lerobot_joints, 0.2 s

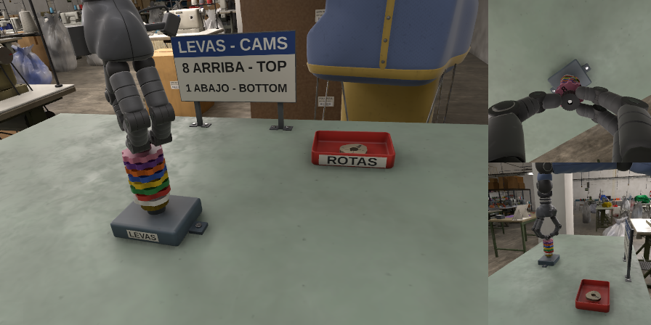R joints 108 20 -107 79 -83 18 79, 885 -79 142, 0 0 -100, 35 93 0, 22, tips 0 -24 158, 15 19 160, -15 22 160. Torso joints 624. Camera 1140 293 315, -70 -54 -46, -58 81 -8
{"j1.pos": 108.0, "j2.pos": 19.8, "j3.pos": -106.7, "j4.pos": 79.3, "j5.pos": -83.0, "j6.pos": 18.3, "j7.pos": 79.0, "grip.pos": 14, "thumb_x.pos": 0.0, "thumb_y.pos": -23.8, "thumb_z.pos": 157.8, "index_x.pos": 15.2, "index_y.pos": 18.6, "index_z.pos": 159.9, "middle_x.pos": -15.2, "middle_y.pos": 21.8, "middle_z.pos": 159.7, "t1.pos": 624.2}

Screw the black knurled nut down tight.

{"j1.pos": 107.2, "j2.pos": 19.8, "j3.pos": -105.2, "j4.pos": 78.9, "j5.pos": -83.9, "j6.pos": 17.4, "j7.pos": 103.4, "grip.pos": 4, "thumb_x.pos": 0.0, "thumb_y.pos": -15.4, "thumb_z.pos": 154.3, "index_x.pos": 15.2, "index_y.pos": 12.0, "index_z.pos": 156.1, "middle_x.pos": -15.2, "middle_y.pos": 15.9, "middle_z.pos": 156.9, "t1.pos": 625.1}
